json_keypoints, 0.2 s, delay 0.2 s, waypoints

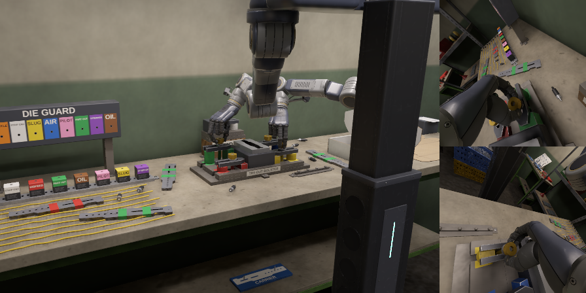R 459 -118 104, 0 0 -100, -80 59 0, 26, tips 15 26 125, 24 67 126, 6 66 126, -10 41 66, -22 39 59. L 562 107 124, 0 0 -100, 7 -100 0, 25, tips 16 -25 125, 24 -64 126, 7 -66 126, -10 -40 66, -22 -39 60. Base. Camera -778 804 518, 85 -45 -27, -46 -89 1
{"right": {"points": [459.5, -117.7, 224.1, 477.6, -131.1, 104.0, 440.9, -104.0, 104.1], "thumb": [14.5, 25.6, 124.8], "index": [24.1, 66.9, 125.8], "middle": [6.2, 65.6, 125.6], "ring": [-9.9, 40.7, 65.7], "little": [-21.7, 39.0, 59.4]}, "left": {"points": [562.1, 107.0, 244.3, 563.2, 84.6, 124.2, 560.2, 129.8, 124.3], "thumb": [15.5, -25.1, 124.6], "index": [23.7, -64.5, 125.6], "middle": [6.6, -66.4, 125.6], "ring": [-10.0, -39.8, 66.1], "little": [-21.6, -38.8, 59.9]}, "base": [0.0, 0.0, 0.000]}

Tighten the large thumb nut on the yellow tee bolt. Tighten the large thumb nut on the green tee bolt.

{"right": {"points": [457.5, -118.9, 223.5, 459.3, -133.3, 103.5, 456.0, -104.6, 103.5], "thumb": [17.8, 49.5, 117.3], "index": [22.3, 53.0, 121.7], "middle": [6.2, 55.9, 121.3], "ring": [-9.9, 40.7, 62.7], "little": [-20.7, 39.0, 56.4]}, "left": {"points": [562.0, 108.0, 244.0, 552.0, 98.3, 124.0, 570.9, 117.9, 123.9], "thumb": [16.7, -49.0, 117.4], "index": [22.7, -54.2, 122.5], "middle": [5.6, -54.9, 121.3], "ring": [-9.9, -39.8, 61.3], "little": [-20.0, -39.3, 55.1]}, "base": [0.1, 0.2, 0.000]}
